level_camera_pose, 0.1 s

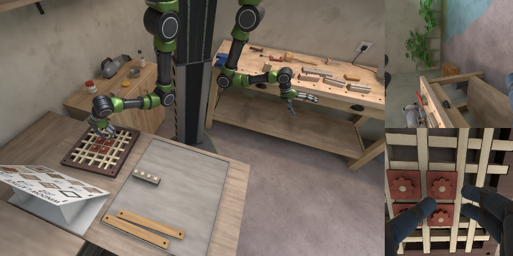R -436 787 618, 7 100 0, 99 -7 -8, 27, tips 0 -23 145, 12 22 146, -12 22 146. L 688 694 799, 81 42 -41, -37 91 19, 126, tips 0 75 145, 12 -74 147, -12 -74 147. Base. Camera 882, 3 75 66, 100 -4 0
R391697405507600500599493492027t500500500i500500500m500500500 L672674450581542459463591519126t500500500i500500500m500500500 B500500500

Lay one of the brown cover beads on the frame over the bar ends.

R400697391510600501599490509030t500499500i500501500m500501500
